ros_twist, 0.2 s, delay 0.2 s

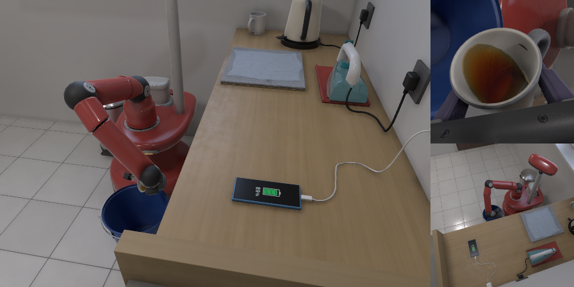R 360 141 358, -59 -28 -76, -71 -28 65, 78. Camera 1213 559 1268, -78 -14 -61, -18 98 0

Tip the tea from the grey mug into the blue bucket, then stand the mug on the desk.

twist: {linear: {x: 0.026, y: 0.002, z: 0.020}, angular: {x: 0.46, y: 0.44, z: -0.15}}
gripper: {position: 0.068}
